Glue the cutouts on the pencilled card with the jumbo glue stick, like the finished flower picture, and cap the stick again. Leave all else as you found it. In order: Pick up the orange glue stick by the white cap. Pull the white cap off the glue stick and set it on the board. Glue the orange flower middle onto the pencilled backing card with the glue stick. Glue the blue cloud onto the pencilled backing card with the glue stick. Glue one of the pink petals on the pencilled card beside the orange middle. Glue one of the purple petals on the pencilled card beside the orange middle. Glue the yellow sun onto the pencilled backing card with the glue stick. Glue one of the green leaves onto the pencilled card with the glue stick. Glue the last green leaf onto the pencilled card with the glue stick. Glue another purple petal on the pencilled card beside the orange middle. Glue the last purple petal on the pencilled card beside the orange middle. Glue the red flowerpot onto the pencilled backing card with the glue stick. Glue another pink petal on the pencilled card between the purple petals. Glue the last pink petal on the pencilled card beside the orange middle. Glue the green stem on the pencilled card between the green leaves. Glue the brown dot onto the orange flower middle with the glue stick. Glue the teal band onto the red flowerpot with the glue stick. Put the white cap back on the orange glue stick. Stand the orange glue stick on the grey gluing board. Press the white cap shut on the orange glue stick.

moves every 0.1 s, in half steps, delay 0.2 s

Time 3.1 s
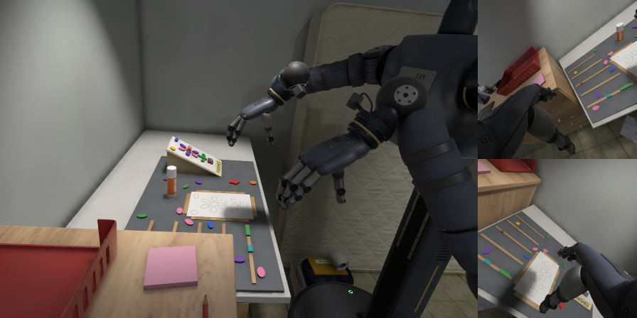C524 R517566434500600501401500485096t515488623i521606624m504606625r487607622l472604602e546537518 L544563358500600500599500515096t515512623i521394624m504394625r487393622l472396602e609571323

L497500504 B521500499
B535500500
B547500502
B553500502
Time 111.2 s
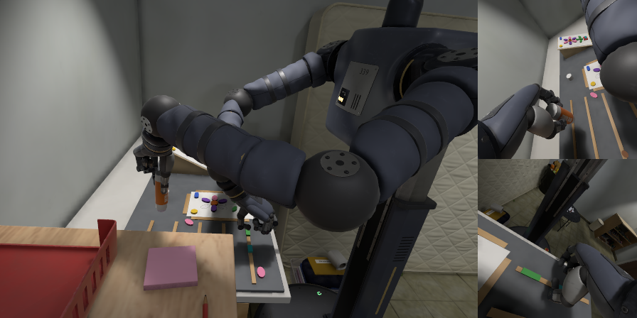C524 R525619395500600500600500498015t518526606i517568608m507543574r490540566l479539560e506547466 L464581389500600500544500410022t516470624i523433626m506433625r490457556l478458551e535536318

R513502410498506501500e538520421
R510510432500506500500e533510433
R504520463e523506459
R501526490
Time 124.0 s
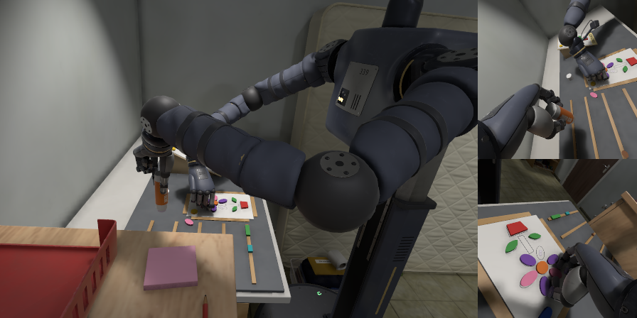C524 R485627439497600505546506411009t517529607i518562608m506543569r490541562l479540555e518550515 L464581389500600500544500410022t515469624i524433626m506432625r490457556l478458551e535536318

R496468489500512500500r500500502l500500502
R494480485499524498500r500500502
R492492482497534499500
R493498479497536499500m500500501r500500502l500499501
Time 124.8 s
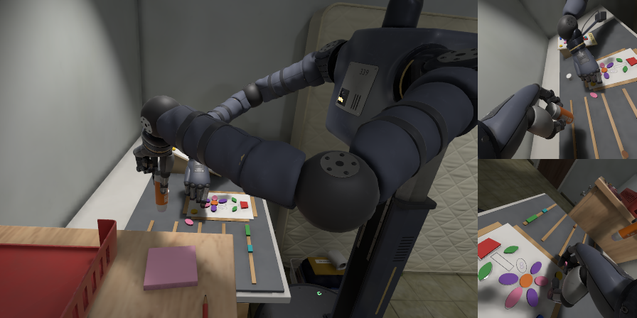C524 R483620434498600504516504401014t517526607i517568608m506543574r490541566l479539559e518548518 L464581389500600500544500410022t515469624i524433626m506432625r490457556l478458551e535536318

R492502477497536499500
R492500477497538499500
R491500475498538501500
R489500476498536501500e503512489
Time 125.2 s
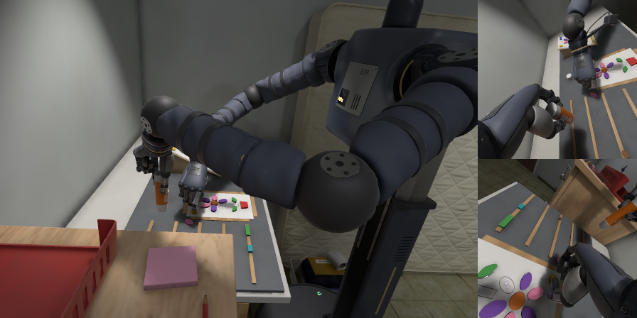C524 R480620428500600503487503401014t517526607i517568608m506543574r490541566l478539560e519549517 L464581389500600500544500410022t515469624i524433626m507432625r490457556l478458551e535536318

R491500475498536501500e504516486
R492502477498538501500
R491502480497538499500
R492502482497538499500
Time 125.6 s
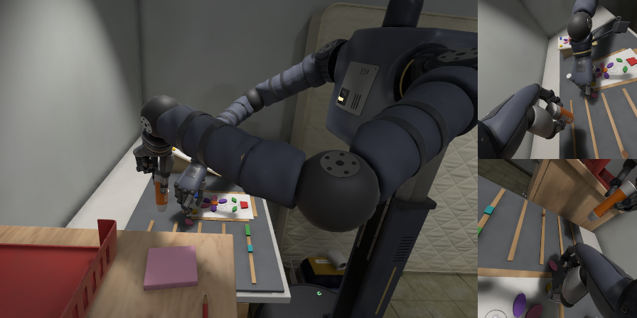C524 R478620423500600502460501408014t517526607i517568608m506543574r490541566l478539560e519553515 L464581389500600500544500410022t515469624i524433626m507432625r490457556l478458551e535536318

R494504485498536501500
R495510487498522501500
R496516489500508500500 Lt504474490
hold
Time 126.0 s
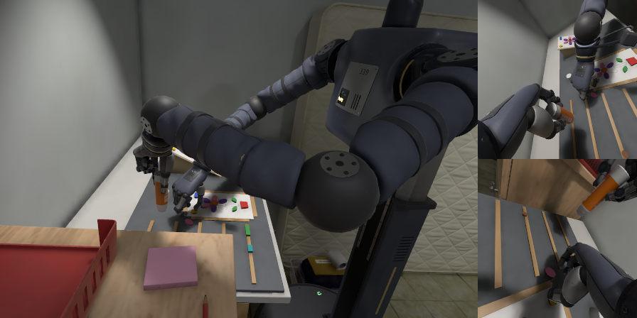C524 R476621419500600500436500423014t517526607i517568608m506543574r490541566l478539560e522559511 L464581389500600500544500410022t515469624i524433626m507432625r490457556l478458551e535536318

R499504498
hold
hold
hold
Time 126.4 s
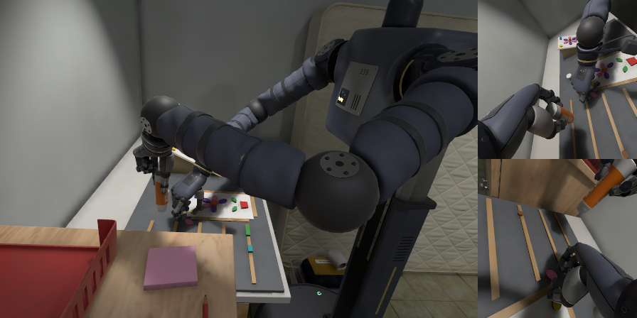C524 R476623417500600500433500426014t517526607i517568608m506543574r490541566l478539560e523561509 L464581389500600500544500410022t516469624i524432626m507433625r490457556l478458551e535536318

R500506500
R500512500
R503518501
R503520501
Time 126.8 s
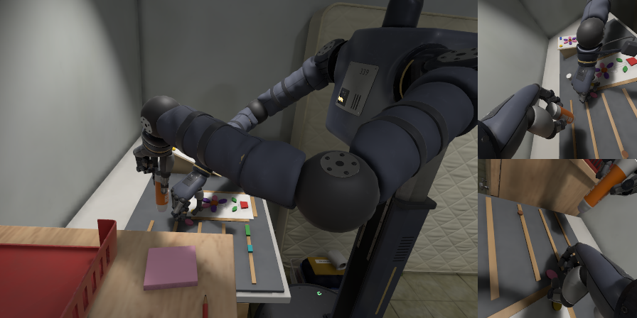C524 R476624417500600500433500426014t517526607i517568608m506543574r490541566l478539560e523562508 L464581389500600500544500410022t516469624i524432626m507433625r490457556l478458551e535536318

R500518500
R500512500t500504500i501495500
R500506500t500505500
R500504500i501494500
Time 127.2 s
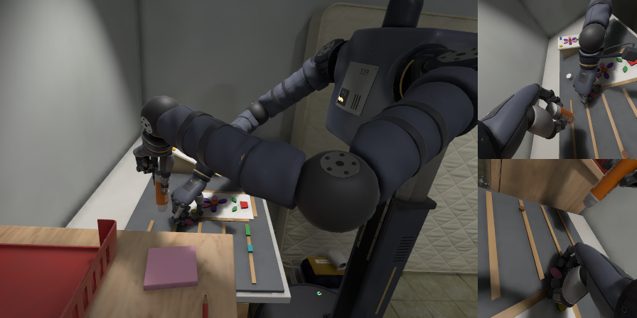C524 R476628417500600500433500426014t517527607i517568608m506543574r490541566l478539560e524563507 L464581389500600500544500410022t516469624i524432626m507433625r490457556l478458551e535536318

Ri500494500
Rt500501500i500494500
Rt500497499i500499499
Rt500499499i500499498m500500498r500500498l501500498
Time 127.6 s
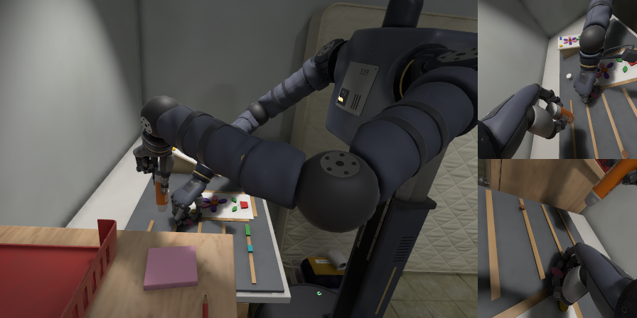C524 R476629417500600500433500425006t517531607i518561609m506543574r490541566l478539560e524563507 L464581389500600500544500410022t516469624i524432626m507433625r490457556l478458551e535536318

Rt500500499m500500497r500500497
Rt500503500i500497499m500500497l501500497
Rm500500497r500500497
Rl500501498
